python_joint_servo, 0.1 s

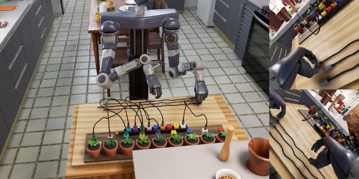R joints 9 50 -74 111 19 -96 59, 405 63 104, 3 3 -100, 94 33 4, 27, tips 15 26 124, 23 68 125, 6 67 125, -10 41 66, -21 39 59. L joints 78 12 -50 115 25 -88 -20, 417 336 39, 0 -1 -100, -100 2 0, 17, tips 15 -31 124, 24 -63 125, 6 -63 125, -10 -40 66, -22 -40 59. Torso joints 626. Base. Camera 1816 -194 1125, -82 7 -56, 9 100 -2
right.servo_j([0.150, 0.877, -1.295, 1.929, 0.325, -1.679, 1.035])
right.gripper.move(0.027)
right.move_thumb(0.015, 0.026, 0.124)
right.move_index(0.023, 0.068, 0.125)
right.move_middle(0.006, 0.067, 0.125)
right.move_ring(-0.010, 0.041, 0.066)
right.move_little(-0.021, 0.039, 0.059)
left.servo_j([1.354, 0.216, -0.866, 2.002, 0.442, -1.534, -0.343])
left.gripper.move(0.017)
left.move_thumb(0.015, -0.031, 0.124)
left.move_index(0.024, -0.063, 0.125)
left.move_middle(0.006, -0.063, 0.125)
left.move_ring(-0.010, -0.040, 0.066)
left.move_little(-0.022, -0.040, 0.059)
torso.move(0.626)
base.move(0.000, 0.000, 0.000)

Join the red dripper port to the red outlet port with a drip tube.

right.move_thumb(0.015, 0.025, 0.124)
right.move_index(0.023, 0.067, 0.125)
right.move_ring(-0.010, 0.041, 0.065)
right.move_little(-0.021, 0.039, 0.060)
left.servo_j([1.361, 0.199, -0.866, 1.988, 0.439, -1.518, -0.371])
left.move_index(0.024, -0.062, 0.125)
left.move_little(-0.021, -0.040, 0.059)
